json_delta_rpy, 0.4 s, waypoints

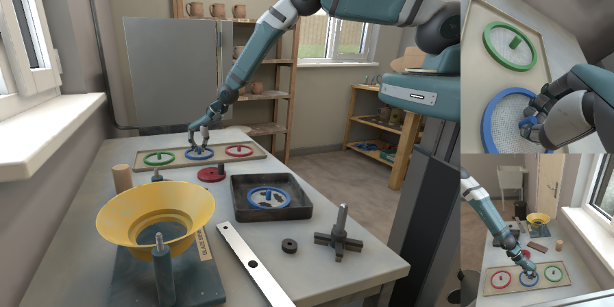R 703 -203 872, 0 0 -100, 95 -32 0, 7, tips 15 35 124, 24 57 126, 6 56 125. Camera 564 688 1198, 2 -93 -36, -100 -2 -1

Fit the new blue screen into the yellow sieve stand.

{"arm": {"position": {"x": 0.1, "y": 0.0, "z": 10.1}, "grip": 0.00, "thumb": {"thumb_x": 1.0, "thumb_y": 9.5, "thumb_z": -3.2}, "index": {"index_x": -0.8, "index_y": -6.0, "index_z": -2.2}, "middle": {"middle_x": 0.0, "middle_y": -5.0, "middle_z": -2.0}}}
